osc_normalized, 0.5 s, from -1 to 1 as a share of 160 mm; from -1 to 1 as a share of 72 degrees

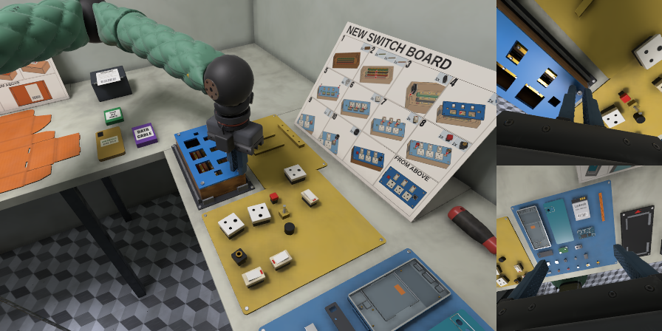R 703 -314 233, 0 0 -100, 0 -100 0, 110. L 617 204 58, 0 0 -100, 52 -85 0, 13. Base. Camera 459 -242 489, 28 69 -67, 90 -42 -6

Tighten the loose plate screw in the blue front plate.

[-0.002, 0.001, 0.001, 0.000, 0.000, 0.000, -1.00, -0.002, -0.001, 0.007, 0.002, 0.001, 0.824, 0.75, 0.000, 0.000, 0.000]
